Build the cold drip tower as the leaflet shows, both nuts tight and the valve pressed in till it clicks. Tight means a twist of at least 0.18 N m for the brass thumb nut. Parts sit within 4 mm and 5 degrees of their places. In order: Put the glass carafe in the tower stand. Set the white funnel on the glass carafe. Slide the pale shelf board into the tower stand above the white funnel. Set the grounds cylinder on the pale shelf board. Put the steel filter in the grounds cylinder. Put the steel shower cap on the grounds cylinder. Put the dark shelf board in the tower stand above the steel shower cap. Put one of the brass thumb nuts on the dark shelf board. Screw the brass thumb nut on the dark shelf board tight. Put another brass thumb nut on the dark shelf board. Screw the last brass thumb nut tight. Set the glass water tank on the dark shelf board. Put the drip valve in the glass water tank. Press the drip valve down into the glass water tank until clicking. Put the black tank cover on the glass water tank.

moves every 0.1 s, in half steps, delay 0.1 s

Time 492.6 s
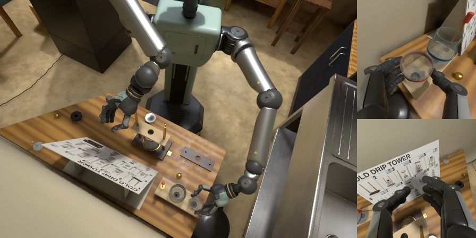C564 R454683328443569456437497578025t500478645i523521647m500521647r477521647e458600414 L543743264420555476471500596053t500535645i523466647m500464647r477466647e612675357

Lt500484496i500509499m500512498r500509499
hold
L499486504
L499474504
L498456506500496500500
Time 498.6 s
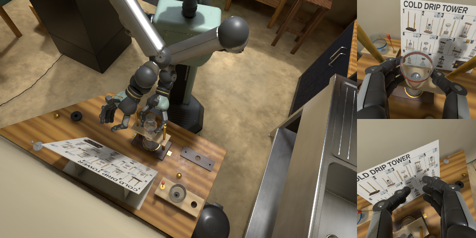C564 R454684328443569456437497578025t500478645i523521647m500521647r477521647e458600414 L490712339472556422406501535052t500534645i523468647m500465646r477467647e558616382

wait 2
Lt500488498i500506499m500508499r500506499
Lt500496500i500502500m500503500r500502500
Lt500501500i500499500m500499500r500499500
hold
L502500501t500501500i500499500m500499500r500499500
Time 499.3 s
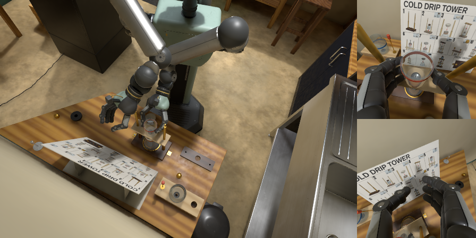C564 R454684328443569456437497578025t500478645i523521647m500521647r477521647e458600414 L491712340472556422406501535054t500536645i523467647m500464647r477467647e558616382

L502496501i500499500m500499500r500499500
Lt500502500i500497500m500497500r500497500
Lt500507500i500493500m500494500r500493500
Lt500508500i500492500m500494500r500492500
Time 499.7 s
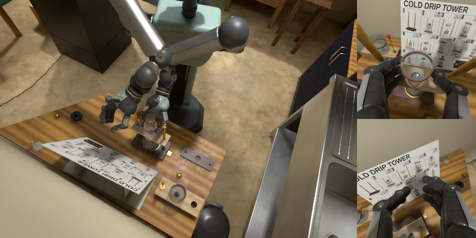C564 R454684328443569456437497578025t500478645i523521647m500521647r477521647e458600414 L491712339472556422406501535058t500538645i523465647m500462647r477465647e558616382

Lt500506500i500494500m500496500r500494500
Lt500503500
Rt500499500i500501500m500501500r500501500
Rt500489504i500510503m500510503r500517503
Rt500471505i500528504m500529504r500546501
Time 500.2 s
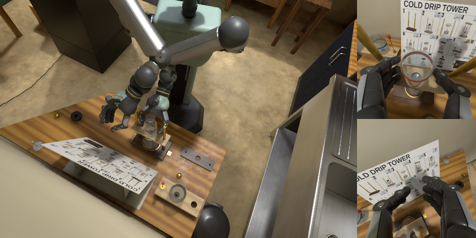C564 R454683328443569456437497578025t500478645i523521647m500521647r477521647e458600414 L491712339472556422406501535068t500544645i523458647m500458647r477458647e558616382

Rt500457502i500544501m500544501r500560494
Rt500458498i500543497m500543497r500564480
Rr500543480
Rt500481495i500513496
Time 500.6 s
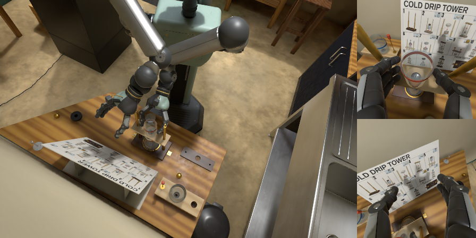C564 R454684328443569456437497578100t500443650i523561650m500560650r477579644e458600414 L491712339472556422406501535068t500544645i523458647m500458647r477458647e558616382

Rr500508493
hold
R499500504t500500499i500499500m500499500 L502498505
R490504505t500505500i500495500m500495500 L504494514
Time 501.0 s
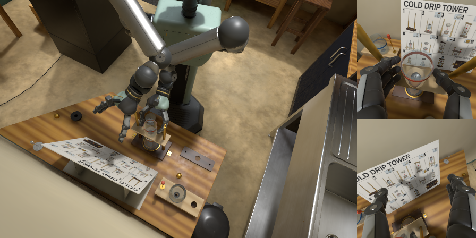C564 R454684328443569456437497578126t500426646i523573647m500573647r477600632e458600414 L491712339472556422406501535068t500544645i523458647m500458647r477458647e558616382

R478508507t500508500i500491500m500491500 L508490526
R463514510t500510499i500490499m500490499 L514484539
R446522515t500510499i500490499m500491499 L522484546503502499500
R430528518t500508499i500490499m500491499e427522496 L534498541507506498500
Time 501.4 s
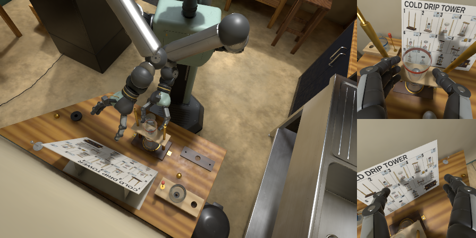C564 R449686329443569456437497578113t500433646i523564647m500564647r477598633e454600414 L493710344472556422406501535069t500544645i523458647m500458647r477458647e558614384

R418534518t500506500i500489500m500490500e416528498 L547514529508510496500
R409540519500502500500t500506500i500489500m500489500e416532505 L560532510511512493500e565504472
R406542522t500506500i500489501m500489500e406542510 L572548493513514492500e590520455
R405540524t500508500i500488501m500488500e406544516 L580558477513514494500
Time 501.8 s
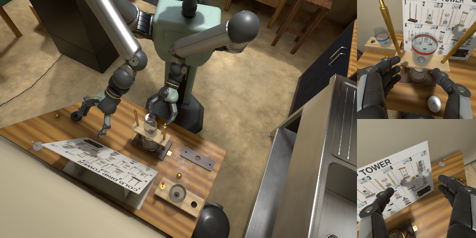C564 R431694333443570457438497578093t500441645i523552646m500553647r477598633e437605415 L502713350469562428409502541069t500544645i523458647m500458647r477458647e567612382

R407540523t500508500i500488500m500488500e408550521 L580560464513516494500
R406540522t500509500i500488500m500488500e403564524 L578562457513516494500
R404542520t500509500i500489500m500488500e403574530 L573560455513514494500e656588465
R405542518t500510500i500489500m500488500e410580533 L562552460510514495500e645598478
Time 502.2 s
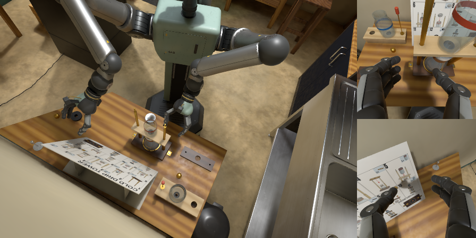C564 R410703337443570457438497578072t500449645i523538647m500539647r477598633e415617421 L519727343464570438414502552069t500544645i523458647m500458647r477458647e596624370

R403544517t500510500i500488500m500488500e417584537 L556546466510512495500e623592494
R405546512t500509500i500494500m500495500e429582539 L545536473508510496500e590576504
R407548506t500510500i500494500m500495500e439588536 L532526481505508498500e564560505
R406552502t500511500i500497500m500497500e445596536 L522516486e539538505
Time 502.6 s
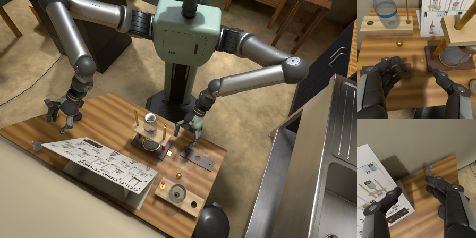C564 R389713340443570457438497578049t500460645i523526647m500526647r477598633e397634430 L530737336461576447419500559069t500544645i523458647m500458647r477458647e622642368

R408554496t500512500e455596531 L513508494501502498500e518518504
R414552491t500503499i500497499m500497499e468586525 L504502499e506506500
R419550489t500502500i500500499m500499500e477572517 L502500501e501504498
R432544487497500501500t500503500e487554508
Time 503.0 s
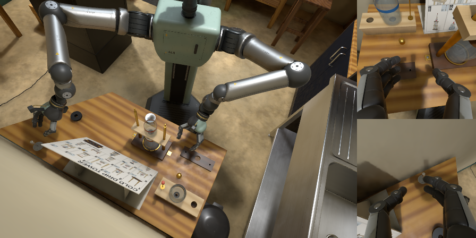C564 R368726339443570458438497579035t500470645i523523647m500523647r477598633e387655437 L533740334461577449421500561069t500544645i523458647m500458647r477458647e628647369

R443538489t500503499i500499500m500499500e492540504
R457528489t500511497i500493498m500493498r500503498e496530501 L502498501
R469520491t500502500i500500501m500501500r500505496e497522497
R481512493498500499500t500503500i500499500m500499500r500504496e500510494
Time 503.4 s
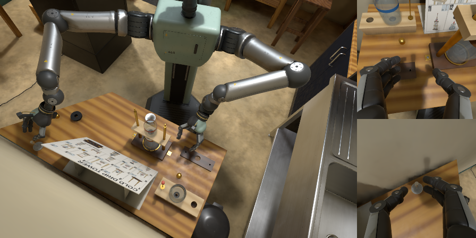C564 R354735337442570458439497579030t500474644i523521646m500521646r477598633e385664439 L533740334461577449421500561069t500544645i523458647m500458647r477458647e628648369

R493506495t500499501i500504501m500504501r500503497e502502494
R499500497e501504496
hold
Rr500503498
